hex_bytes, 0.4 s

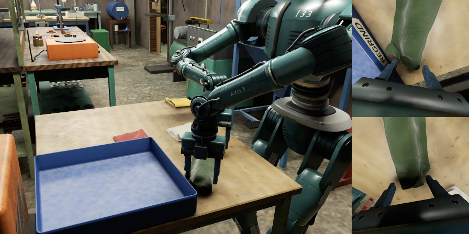R 132 478 963, 0 100 1, -97 0 23, 80. L 79 476 753, 0 100 -1, 97 0 -25, 66. Base. Camera 518, 1 37 93, 100 -2 0

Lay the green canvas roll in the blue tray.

7FF7FF87A80080080045D802801880800800800674800800800
